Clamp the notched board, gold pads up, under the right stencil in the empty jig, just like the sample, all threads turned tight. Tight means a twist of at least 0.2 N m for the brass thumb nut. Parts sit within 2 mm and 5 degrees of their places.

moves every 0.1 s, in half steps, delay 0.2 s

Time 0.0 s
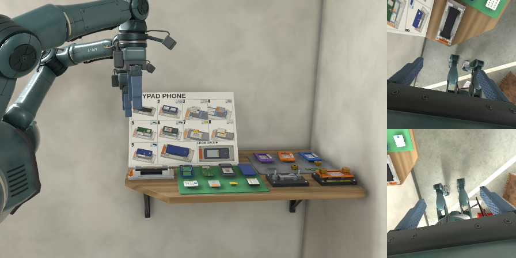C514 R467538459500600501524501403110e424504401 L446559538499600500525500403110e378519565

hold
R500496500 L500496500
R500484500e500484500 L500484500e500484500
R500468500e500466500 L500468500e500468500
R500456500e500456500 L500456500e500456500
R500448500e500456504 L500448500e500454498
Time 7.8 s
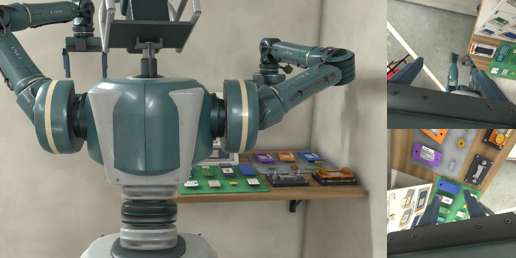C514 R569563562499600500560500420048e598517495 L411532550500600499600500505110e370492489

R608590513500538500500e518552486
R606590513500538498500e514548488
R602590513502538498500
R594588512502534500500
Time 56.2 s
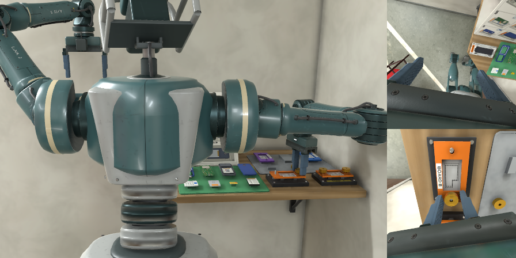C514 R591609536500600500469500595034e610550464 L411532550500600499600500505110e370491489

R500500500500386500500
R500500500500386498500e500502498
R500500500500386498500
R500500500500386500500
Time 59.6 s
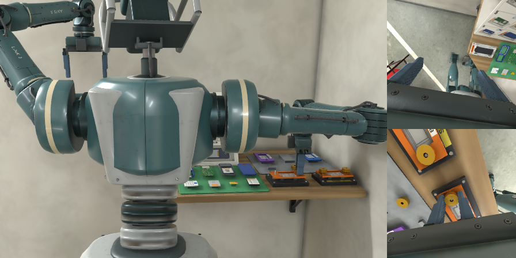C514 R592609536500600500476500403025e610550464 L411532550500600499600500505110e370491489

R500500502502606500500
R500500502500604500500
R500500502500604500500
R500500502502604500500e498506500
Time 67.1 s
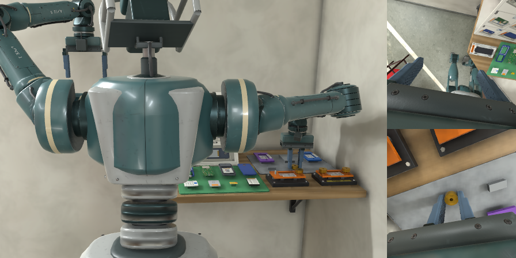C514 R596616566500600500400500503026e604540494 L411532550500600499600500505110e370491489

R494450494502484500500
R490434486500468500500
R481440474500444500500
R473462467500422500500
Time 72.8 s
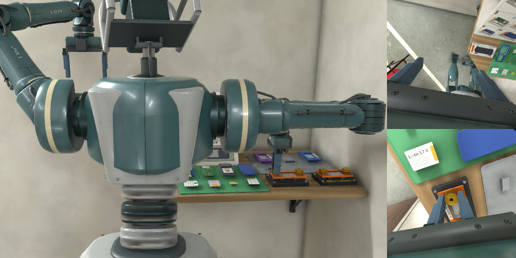C514 R571608535501600500502500600025e610546471 L411532550500600499600500505110e370491489

R498500500500524500500
R500498500500504500500
R500500500500492500500
R500500500500454500500
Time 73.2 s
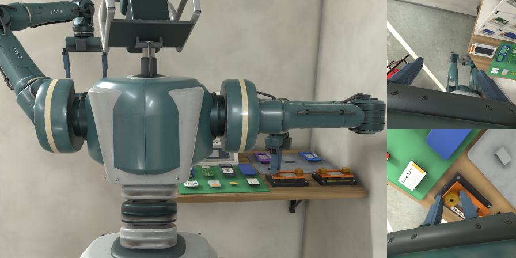C514 R571608535500600500550500586034e610546471 L411532550500600499600500505110e370491489

R500500500500412500500
R500500500500390500500
R500500500500386500500
R500500500500386500500e498502502
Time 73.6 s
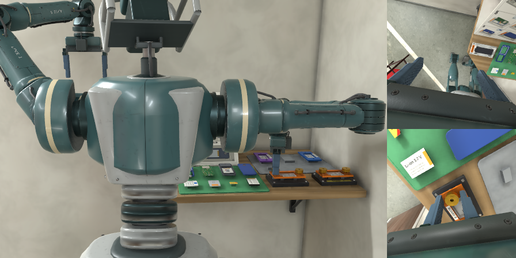C514 R571608535500600500510500600034e610546471 L411532550500600499600500505110e370491489

R500500502500388500500
R500500502500386498500
R500500500500386498500
R500500498500386500500
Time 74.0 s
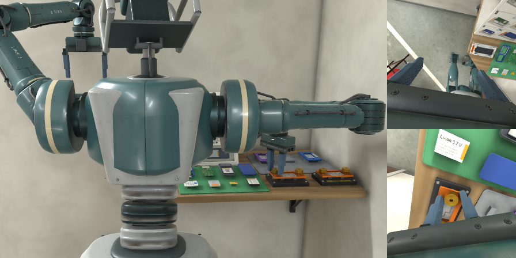C514 R571608535500600500433500574034e610546471 L411532550500600499600500505110e370491489

R500500500500386500500
R500500500500386500500
R500500500500388500500
R500500500500388500500
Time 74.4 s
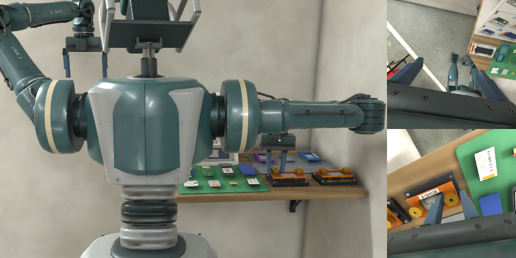C514 R571608535500600500400500499034e610546471 L411532550500600499600500505110e370491489

R500500500500386500500
R500500500500386500500
R500500500500386500500e498500500
R500500500500386500500
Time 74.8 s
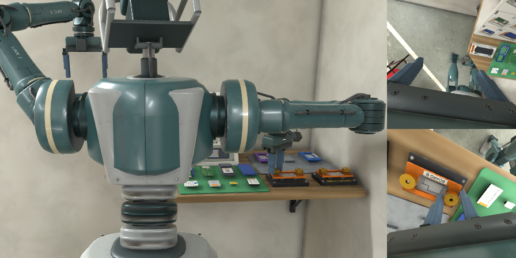C514 R571608535500600500434500425034e610546471 L411532550500600499600500505110e370491489

R500500500500386498500
R500500500500388498500e498500502
R500500500500386500500e498500502
R500500500500386500500e500500500
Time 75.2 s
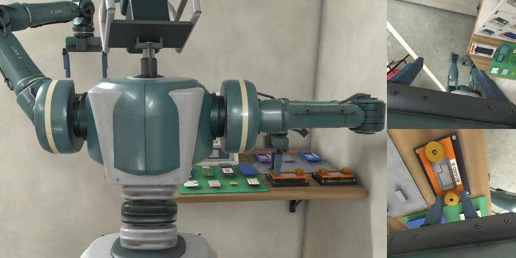C514 R571608535500600500511500401034e610545471 L411532550500600499600500505110e370491489

R500500500500386500500
R500500500500388500500e498500502
R500500500500388498500e498500502
R500500500500386498500e498500502
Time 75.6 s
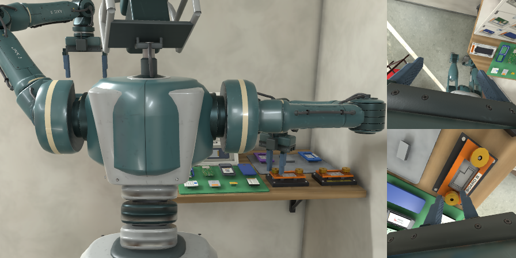C514 R571608535500600500581500442034e610545471 L411532550500600499600500505110e370491489

R500500500500394500500e498502502
R500500500500432500500
hold
hold
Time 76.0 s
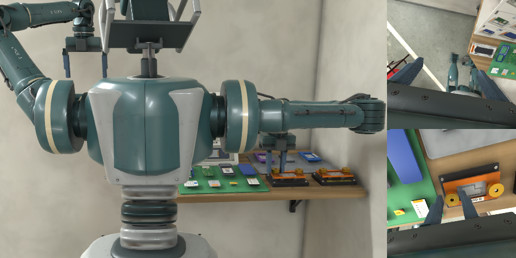C514 R571608535500600500599500515034e610546471 L411532550500600499600500505110e370492489

R502500500500500500485
hold
hold
hold
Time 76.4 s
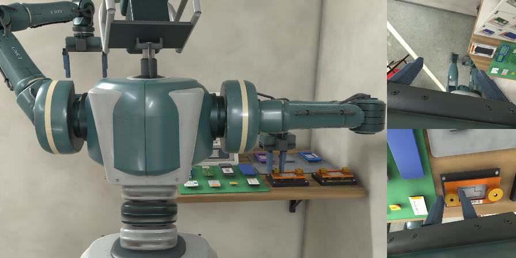C514 R571608535500600501598500520032e610546471 L411532550500600499600500505110e370492489

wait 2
R498500500500546500490
R498502500500594500500
R498502500500612502500
R498500500500612502500
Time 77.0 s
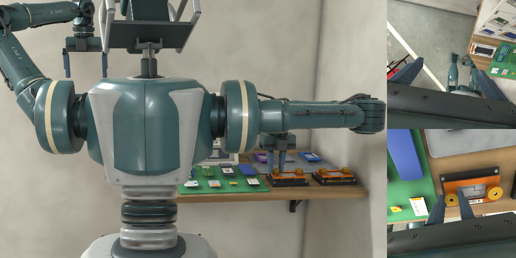C514 R571608535500600501599500517026e610546471 L411532550500600499600500505110e370492489

R498502500500614502500
R498502500500614502500
R498502500500614502500
R498502500500612502500
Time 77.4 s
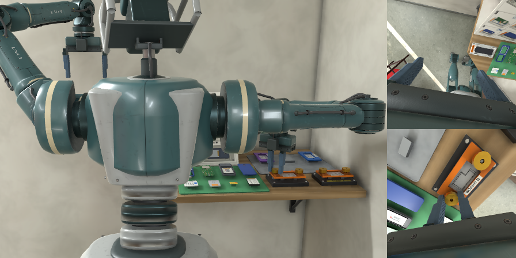C514 R571608535501600500573500431026e610546471 L411532550500600499600500505110e370492489

R498500500502612502500
R498500500502614502500
R498500502502614502500
R498500502500614502500
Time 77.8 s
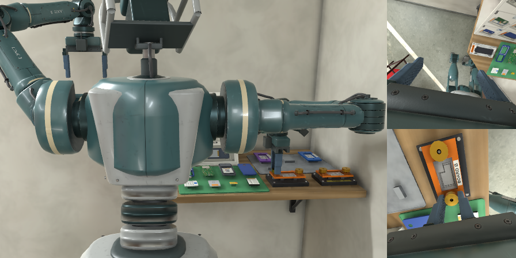C514 R571608535501600500498500400026e610545471 L411532550500600499600500505110e370492489

R498500502500614502500
R498502502502614500500
R498500502502614500500
R498500502502614500500
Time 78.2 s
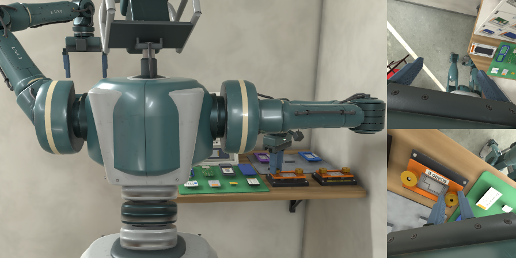C514 R571608535500600500424500435026e610545471 L411532550500600499600500505110e370492489

R498500502502614502500
R498500502502612502500
R498500502500612500500
R498500502500614500500
